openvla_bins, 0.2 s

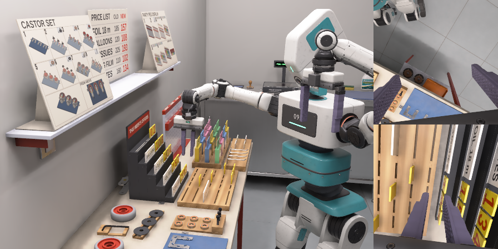R 4 128 1899, -4 96 29, -98 -10 19, 26. L 418 -5 1331, 1 96 28, 45 24 -86, 128. Base. Camera 807, -1 -96 -27

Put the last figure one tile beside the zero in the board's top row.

149 157 123 127 129 124 52 128 128 128 128 128 128 255 128 128 128
